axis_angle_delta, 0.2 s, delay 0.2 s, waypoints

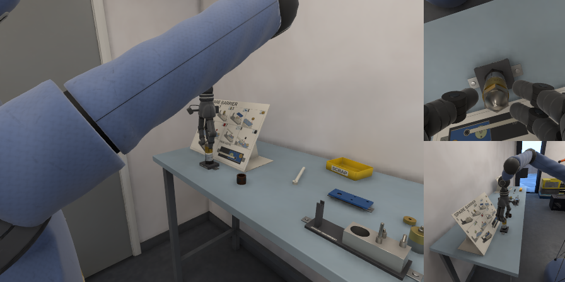R 738 130 114, 0 0 -100, 42 91 0, 39, tips 0 -31 176, 15 31 178, -15 31 178. Base. Camera 141 -574 389, 63 72 -28, 74 -67 -3

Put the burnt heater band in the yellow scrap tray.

position: 0.0 0.0 1.0; rotation: -0.04 -0.02 1.00 9.2; gripper: 5.6; thumb: 0.0 -0.9 0.0; index: 0.0 0.7 0.0; middle: 0.0 0.8 0.0
base: -0.1 0.0 0.0
